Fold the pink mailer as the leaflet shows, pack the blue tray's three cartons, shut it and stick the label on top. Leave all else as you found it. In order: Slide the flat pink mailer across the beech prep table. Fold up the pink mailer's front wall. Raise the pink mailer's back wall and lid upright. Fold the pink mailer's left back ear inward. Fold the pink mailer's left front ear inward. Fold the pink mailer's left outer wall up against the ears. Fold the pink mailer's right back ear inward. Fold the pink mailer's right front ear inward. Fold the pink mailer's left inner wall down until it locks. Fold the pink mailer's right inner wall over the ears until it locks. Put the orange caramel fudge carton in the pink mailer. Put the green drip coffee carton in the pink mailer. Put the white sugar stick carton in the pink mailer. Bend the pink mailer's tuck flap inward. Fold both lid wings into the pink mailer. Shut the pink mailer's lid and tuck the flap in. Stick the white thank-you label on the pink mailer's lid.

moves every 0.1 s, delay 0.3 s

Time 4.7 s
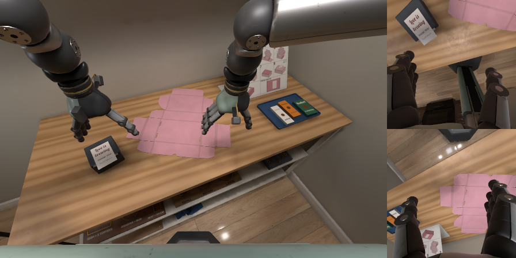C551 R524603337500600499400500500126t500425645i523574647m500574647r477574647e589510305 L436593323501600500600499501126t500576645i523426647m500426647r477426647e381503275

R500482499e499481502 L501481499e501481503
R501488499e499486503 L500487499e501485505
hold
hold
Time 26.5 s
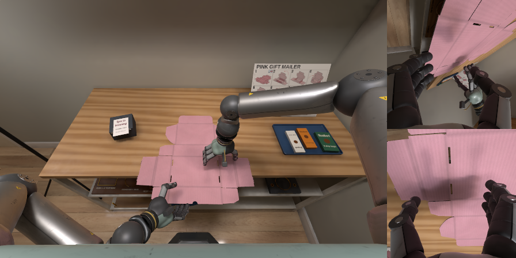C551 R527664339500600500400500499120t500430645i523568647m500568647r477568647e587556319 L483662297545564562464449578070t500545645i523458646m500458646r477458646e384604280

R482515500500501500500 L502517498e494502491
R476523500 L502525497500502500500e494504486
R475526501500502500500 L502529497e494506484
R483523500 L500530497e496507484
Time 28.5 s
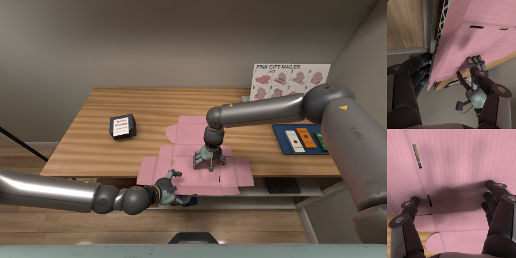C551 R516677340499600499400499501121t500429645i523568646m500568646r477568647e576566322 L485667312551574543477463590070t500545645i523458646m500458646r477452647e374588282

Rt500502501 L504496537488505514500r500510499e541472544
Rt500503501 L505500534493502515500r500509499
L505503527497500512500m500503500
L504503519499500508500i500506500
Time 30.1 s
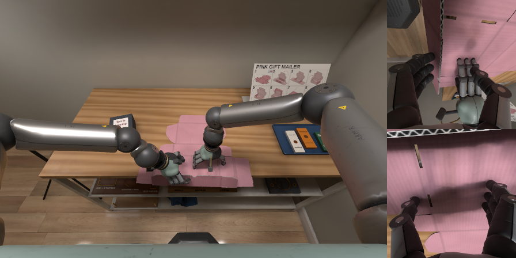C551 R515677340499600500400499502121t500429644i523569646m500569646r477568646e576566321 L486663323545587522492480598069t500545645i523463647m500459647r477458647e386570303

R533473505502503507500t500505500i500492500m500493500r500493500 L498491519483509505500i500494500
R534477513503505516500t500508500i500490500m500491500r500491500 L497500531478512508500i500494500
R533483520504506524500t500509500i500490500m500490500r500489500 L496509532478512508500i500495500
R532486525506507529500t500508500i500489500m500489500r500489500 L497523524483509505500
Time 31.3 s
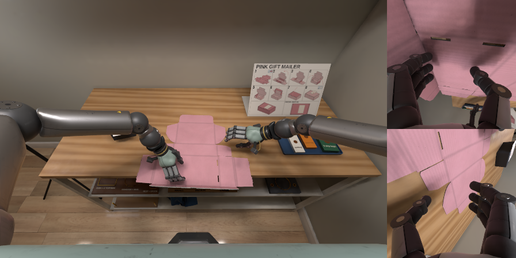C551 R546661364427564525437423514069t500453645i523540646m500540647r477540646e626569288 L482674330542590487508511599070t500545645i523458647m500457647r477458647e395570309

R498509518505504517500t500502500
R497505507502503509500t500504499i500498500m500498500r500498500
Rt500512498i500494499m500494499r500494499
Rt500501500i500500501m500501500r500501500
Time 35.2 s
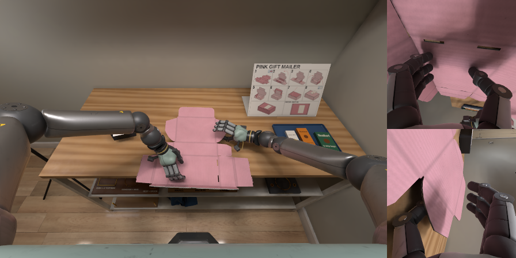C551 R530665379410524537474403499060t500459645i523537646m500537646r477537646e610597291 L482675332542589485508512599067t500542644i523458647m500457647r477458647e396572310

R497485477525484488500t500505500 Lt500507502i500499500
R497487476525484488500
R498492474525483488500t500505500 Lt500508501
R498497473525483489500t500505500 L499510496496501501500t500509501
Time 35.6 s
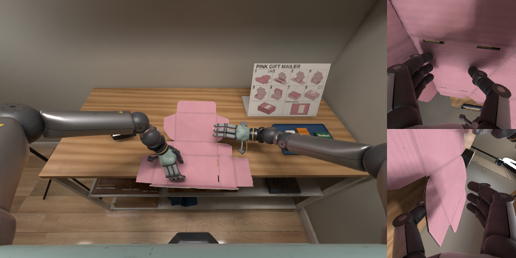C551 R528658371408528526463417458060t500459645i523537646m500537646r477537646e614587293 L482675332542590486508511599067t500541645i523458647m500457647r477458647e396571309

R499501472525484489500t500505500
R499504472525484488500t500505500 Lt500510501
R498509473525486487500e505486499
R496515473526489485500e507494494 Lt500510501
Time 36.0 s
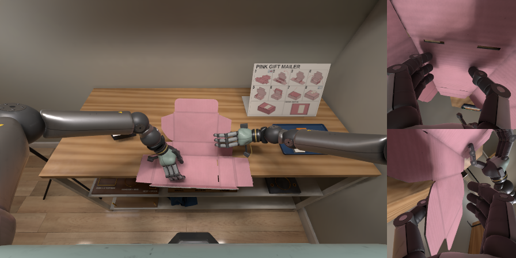C551 R528655361408535516466447422058t500461645i523537646m500537646r477537646e619576294 L482675332542590486509511599067t500542645i523458647m500457647r477458647e396572309

R493521474524492482500e507499492 Lt500511501
R491525478522494480500e504503494
R491524484517497481500 Lt500512501
R492521490511500484500 Lt500512500
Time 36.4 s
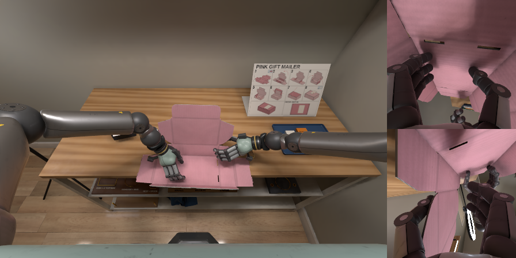C551 R527660350413548516476487404058t500461645i523537646m500537646r477537646e622570293 L482675332542590486509511599068t500542645i523458647m500457647r477458647e396572310

R494518495506501489500
R497515497 Lt500512500
R499512498
R499510498
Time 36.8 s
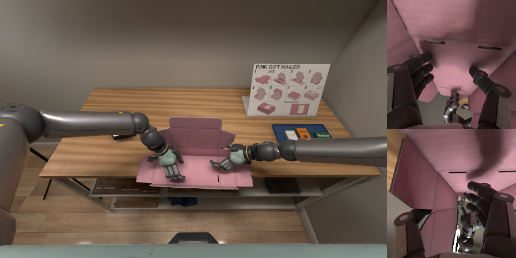C551 R524669345427563526479516403058t500461645i523537646m500537646r477537646e622571293 L482675332542590486509511599069t500543645i523458647m500457647r477458647e396572310

R500510498i500500501 Lt500512500
hold
Rt500505499i500501502
hold
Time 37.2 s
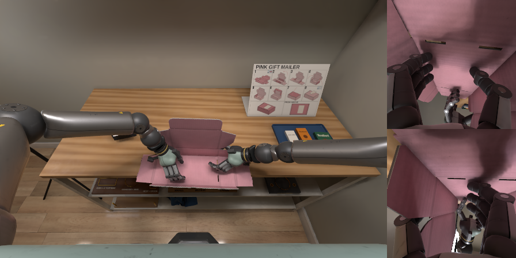C551 R524672345428564526480517404058t500461645i523536645m500537646r477537646e621573294 L482675333542590486509511599070t500544645i523458647m500457647r477458647e396572310

Rt500504499i500502502m500501500
R501509500t500501499i500505502m500503500r500503500 L499504499497500501500
R501509501t500503499i500504502m500501500r500501500 L498497498498500501500t500511501
R501509502t500499500i500508502m500503500r500504500 L486490502501499496500
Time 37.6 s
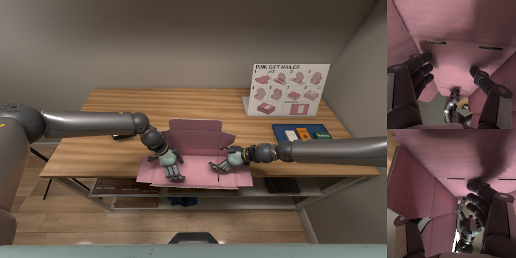C551 R524672345428564526480516403057t500462645i523536646m500537646r477537646e621573294 L482675333542590486509511599070t500544644i523458647m500457647r477458647e396572310

R501508502t500497500i500510502m500504500r500504500 L471483504504497490500t500501501e460490475
R501508501t500496500 L452485505506496487500t500493500
R501509499t500497500i500508502 L441491506506496487500t500491500
L435497508504497491500t500493499
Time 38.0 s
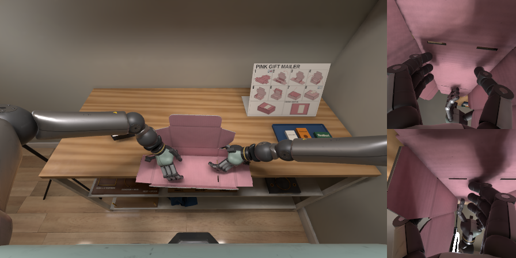C551 R523672345427564524480515403061t500460644i523540646m500539646r477539646e620572293 L478672332546588489508509599079t500554645i523458647m500457647r477458647e392571307

Rt500499500i500508502 L436501510502499496500
Rt500500501i500509503 L448503519
L464504529
Ri500510502 L491504534e517500520
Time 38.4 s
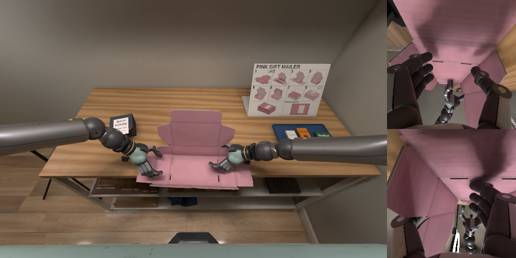C551 R524671346428565525480515403068t500456645i523541646m500542646r477542646e621572294 L454669336559581498503500600071t500546645i523457647m500457647r477458647e373568290

Ri500510502 L517504531e525503529
Ri500510502 L532502519
Rt500502500 L534501504
L525500491
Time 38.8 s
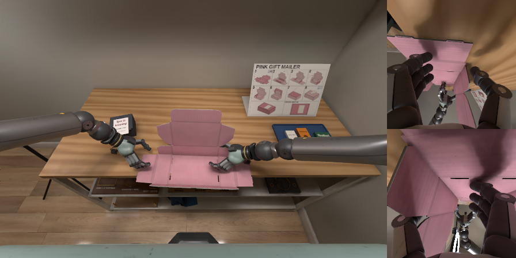C551 R524671346428565525480515403070t500454645i523542647m500542646r477542646e621572294 L442671348559581498504500600070t500545645i523457647m500457647r477458647e373567290

Rt500502499 L512499484
Ri500510501 L506499477
Rt500502499 L507499470
L514500468
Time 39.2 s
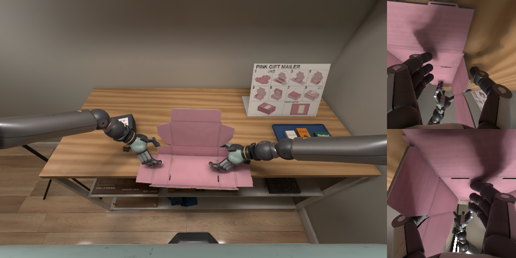C551 R524671346427564524480514403069t500455645i523542647m500542646r477542646e620572294 L454671348559581498504500600070t500545645i523457647m500457647r477458647e378569297

Rt500502500 L522500471
L530500480t500498500
L535500489
Ri500511501 L536501499t500498501
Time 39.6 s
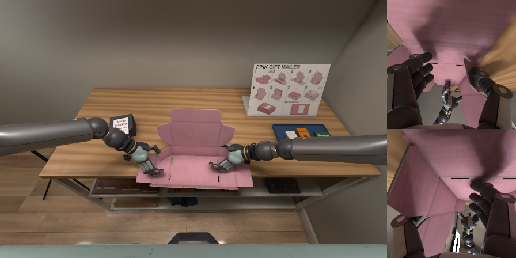C551 R524671346428565524480515403068t500456645i523542647m500542646r477542646e621572294 L459671337559581498503500600071t500546645i523457647m500457647r477458647e374569292

L535500509e523503522
L529499513e523502521
L520499513
L510500508
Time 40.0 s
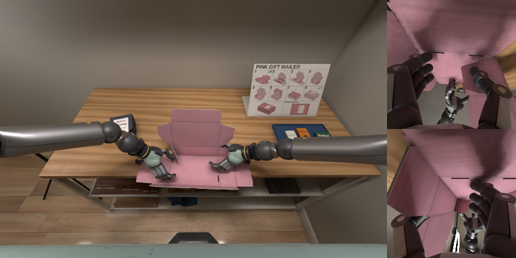C551 R524671346428564525480515403068t500456645i523542647m500542646r477542646e621572294 L473671334559581498503500600070t500544645i523457647m500457647r477458647e378572295

Lt500501500
hold
Lt500502500
L500500500
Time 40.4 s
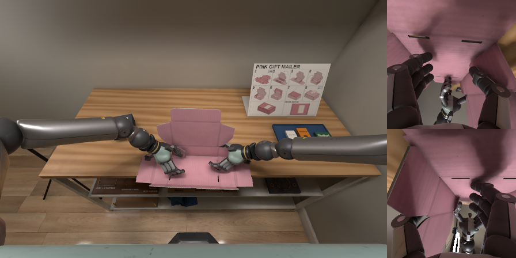C551 R524671346427564524480515403068t500456645i523543647m500542646r477542646e620572294 L481671338559581498504500600068t500543645i523457647m500457647r477458647e385573302

Ri500511500 Lt500502499
Lt500502499
Lt500502499
Ri500510501 L496499498
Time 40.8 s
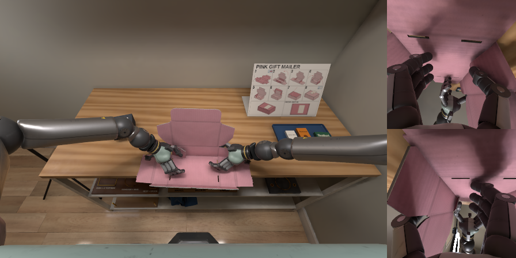C551 R524671346428564525480515403068t500456645i523543647m500542646r477542646e620572294 L481671338559581498504500600069t500543645i523457647m500457647r477458647e386573302

L485499494t500502500
L471499491t500502500
L456499489
L445499490
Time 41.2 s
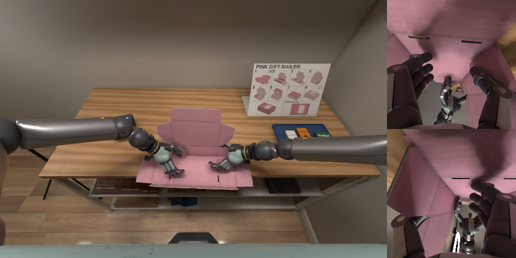C551 R524671346427564525480515403068t500456645i523543646m500542646r477542646e620572294 L480671338559581498504500600070t500545644i523457647m500457647r477458647e385573301

L440499494t500500501
Rt500501501 L440499496t500499500e477487474
Ri500510502 L443499493t500499500e480488476
L454499483
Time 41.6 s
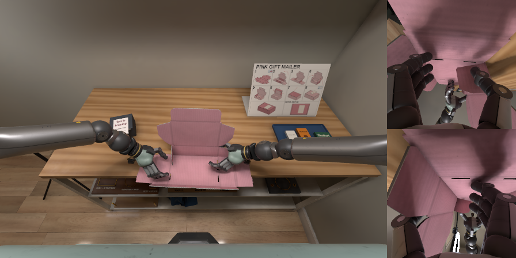C551 R524671346428564525480515403068t500456645i523543646m500542646r477542646e621572294 L460671334559581498503500600071t500546645i523457647m500457647r477458647e374570292

Rt500502500 L470500465
L488500454
L508500458
L523500472
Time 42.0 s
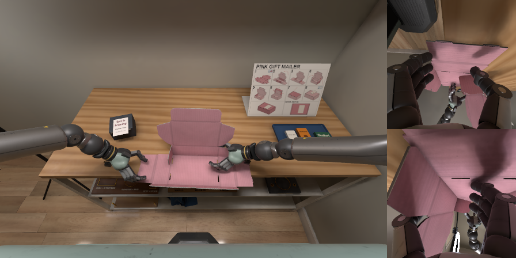C551 R524671346428564525480515403069t500455645i523543646m500542646r477542646e621572294 L438670328559581498503500600071t500545645i523457647m500457647r477458647e365565279

Ri500510501 L530500488
L528500501
L517500511
Rt500503499i500510501 L509500520e510501519
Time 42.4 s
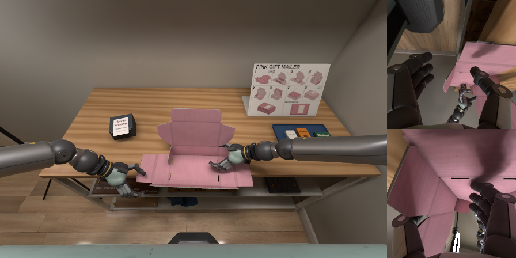C551 R524671346428564525480515403069t500455645i523542647m500542646r477542646e621572294 L443671313559581498504500600071t500545645i523457647m500457647r477458647e360565270

L506499531e513498524
L509500536
Rt500502500 L518500535
L526499527
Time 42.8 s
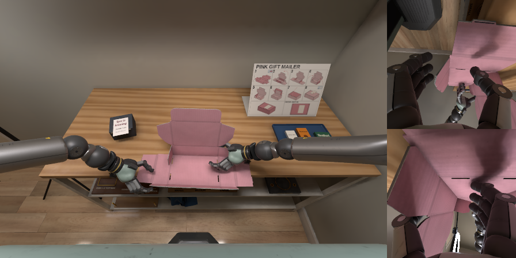C551 R524671346428564525480515403068t500456645i523543647m500542646r477542646e621572294 L449671320559581498504500600070t500545645i523457647m500457647r477457647e363567277

Rt500501500 L533499516
L537500505r500502500
L538500493
L535499485r500502500
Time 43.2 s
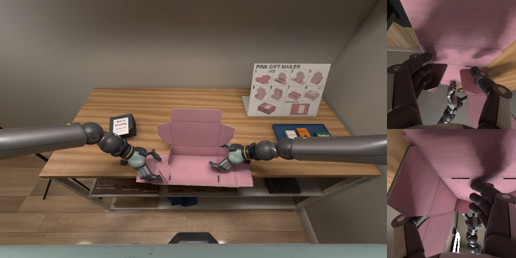C551 R524671346428564525480515403067t500457645i523543646m500542646r477542646e621572294 L458670333559581497504500600070t500545645i523457647m500457647r477456647e371568288

L525500482
L516500484
Rt500500501 L507499492
L498500498r500499500
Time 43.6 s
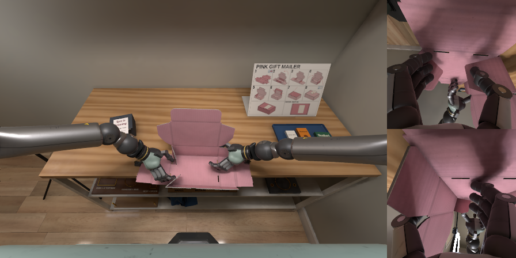C551 R524671346428564525480515403067t500457645i523543646m500542646r477542646e621572294 L473670329559581497504500600070t500545645i523457647m500457647r477458647e377571294

L486500504e496493498
L472500510r500498500e491491493
L456498515e485490486
L446497515499499500500e483490483
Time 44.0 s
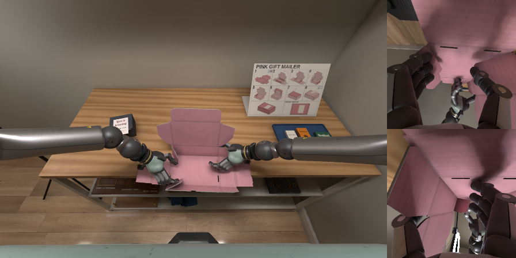C551 R524671346427564525480515403069t500455645i523543646m500542646r477542646e621572294 L475671327559581498504500600070t500545645i523457647m500458647r477459647e377573295

Rt500502499 L447496512497497499500e484490483
L455495506493493498500t500497500i500502500m500502500r500503500
L467495500486486498500t500495500i500505500m500505500r500505500
L478495495481481497500t500495500r500505500
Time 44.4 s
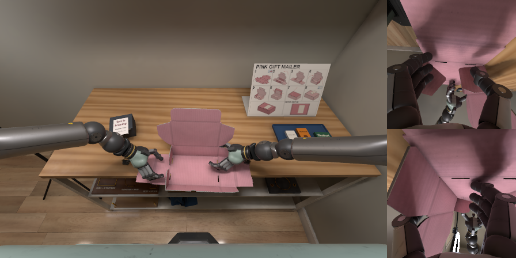C551 R524671346428564525480515403069t500455645i523543646m500542646r477542646e621572294 L455670333559581498502501600070t500545645i523457647m500457647r477457647e372568289

Rt500502500 L482496491478479496500t500495500i500505500m500505500r500505500
L482495491477478496500t500495500i500505500m500505500r500505500
L483495491477478496500t500495500i500505500m500505500r500505500
Rt500503500 L483496492478479496500t500499500i500501500m500501500r500501500
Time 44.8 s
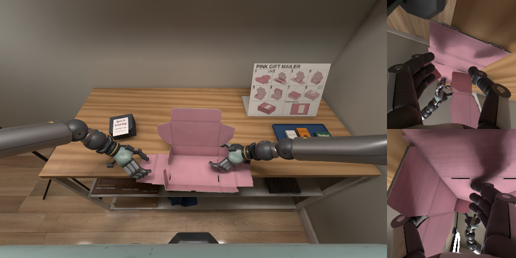C551 R524671346427564525480515403069t500455645i523543646m500542646r477542646e621572294 L442668332564577494481523595062t500541645i523462647m500461647r477461647e367566283

L484496490478479496500t500499500i500501500m500501500r500501500
L484495491478478496500t500498500i500501500m500502500r500501500
L484496491478478496500t500499500m500501500
L483496491478478496500
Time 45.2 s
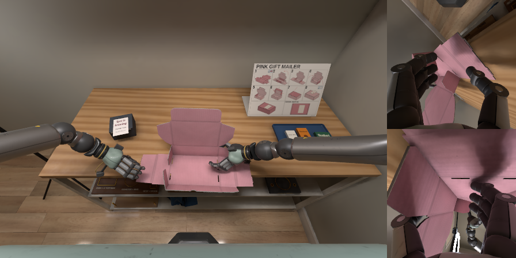C551 R524671346428564525480515403068t500456645i523543646m500542646r477542646e621572294 L435666329571570491456554571055t500537645i523465647m500465647r477465647e364568277

L483496491478479495500t500498500i500501500m500501500r500501500
L485496491479480496500t500499500
L488496493483484497500
L492497495489489498500t500499500
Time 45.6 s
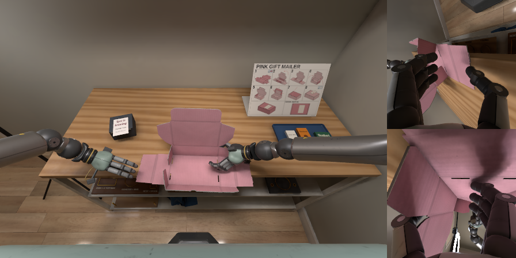C551 R524671346428564525480515403068t500456645i523543646m500542646r477542646e621572294 L428664325578562494443575532053t500536645i523466647m500466647r477466647e360568270

L496499497495495499500
hold
hold
hold
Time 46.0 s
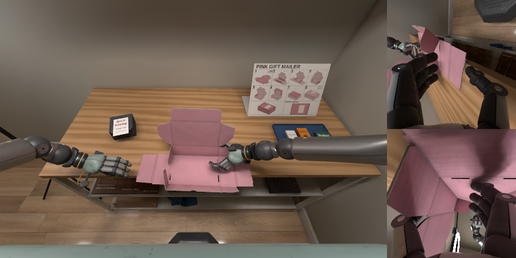C551 R524671346428564525480515403068t500456645i523543646m500542646r477542646e621572294 L423662322582558497442582502051t500535645i523467647m500467647r477467647e358569264

L501499500500500500500
Rt500502500i500504501 L501502500
R500510496i500503501m500499500r500499500 L503509500
Rt500501500i500500501 L505518499
R500510496 L509526499e508512512
L514530499e510514515
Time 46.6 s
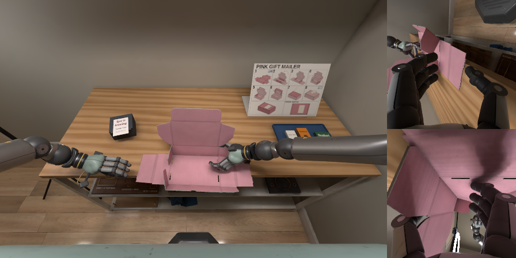C551 R524671346428564525480515403068t500456645i523542646m500542646r477542646e621572294 L423663322582557497443582502051t500535645i523467647m500467647r477467647e358569264

Ri500501500 L521524499
L526514498
L529503498
L527492499
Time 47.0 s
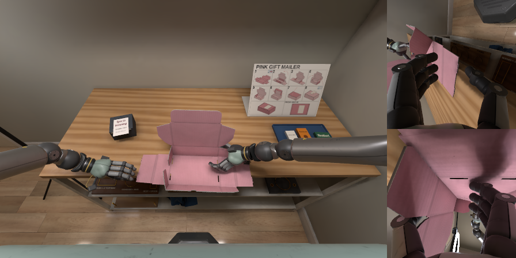C551 R524672346428564525480515403068t500455645i523540646m500541646r477541646e621572294 L427673322582557497443582502051t500535645i523467647m500467647r477467647e361574268

L519480499500500499500
L510468502500500497500
L509459508500500494500
L513454517500500490500
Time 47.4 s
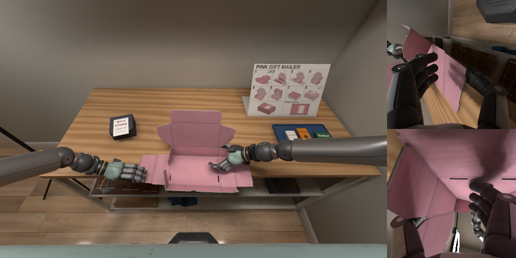C551 R524672345428564525480515403068t500455645i523540645m500541646r477541646e621572294 L438676322582557497443582502051t500535645i523467647m500467647r477467647e363577270

L520454524499500487500
L528457526499500485500
L539463524500500484500t500498500
L544472517500500485500e511513516
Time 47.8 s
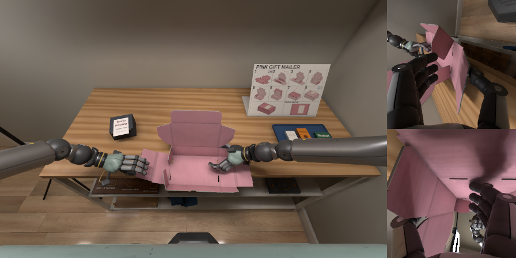C551 R524672346428564525480515403068t500455645i523540645m500541646r477541646e621572294 L443659326587550497450587502051t500536645i523467647m500467647r477467647e361573268

L540482508500500489500
L526490503
L498500500500500502500
L472508501500500508500
